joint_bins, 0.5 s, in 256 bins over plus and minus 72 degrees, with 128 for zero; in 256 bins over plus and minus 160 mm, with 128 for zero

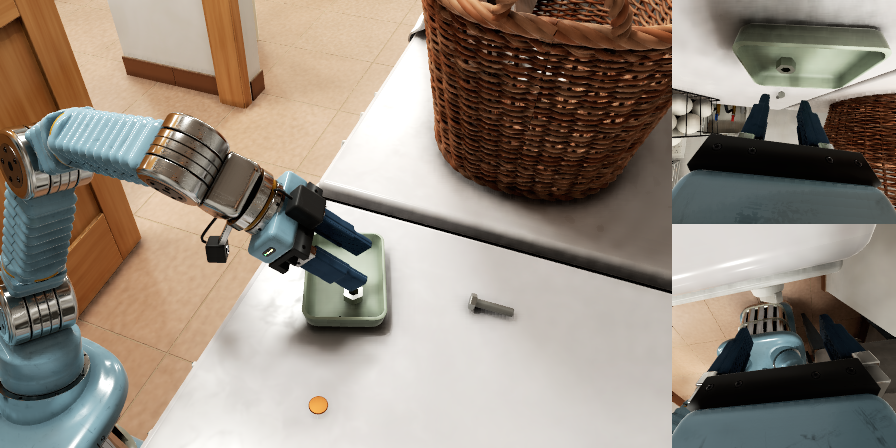R joints -78 13 -70 84 -8 94 8, 425 -203 864, 0 0 -100, 0 -100 0, 94. L joints -26 17 -8 62 -45 64 28, 634 257 988, 73 25 -64, -24 97 9, 40. Torso joints 250. Camera 786 -151 1489, -28 65 -71, 92 38 -1

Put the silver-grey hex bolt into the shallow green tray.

128 128 128 128 128 128 128 255 136 140 137 108 124 130 38 109 128
